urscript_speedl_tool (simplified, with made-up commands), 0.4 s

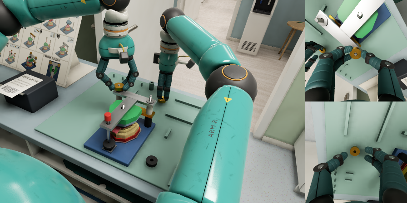R 75 410 615, 1 100 -4, -17 -4 -98, 41, tips 0 -30 146, 12 29 147, -12 28 147. L -68 334 519, 3 100 0, -95 3 -30, 19, tips 0 19 144, 12 -16 146, -12 -18 146. Base. Camera 467, 5 60 80, 100 -8 0

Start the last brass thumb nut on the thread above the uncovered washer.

right: speedl(in_tool([0.000, 0.000, 0.000, 0.00, 0.00, 0.00]), a=5)
right: rq_move(172)
right: set_thumb([0.000, 0.000, 0.000])
right: set_index([0.000, 0.000, 0.000])
right: set_middle([0.000, 0.000, 0.000])
left: speedl(in_tool([-0.001, 0.001, 0.000, 0.00, 0.01, 0.38]), a=5)
left: rq_move(244)
left: set_thumb([0.000, 0.053, 0.024])
left: set_index([0.000, -0.037, 0.015])
left: set_middle([0.000, -0.046, 0.020])
set_base([0.000, 0.000, 0.000])
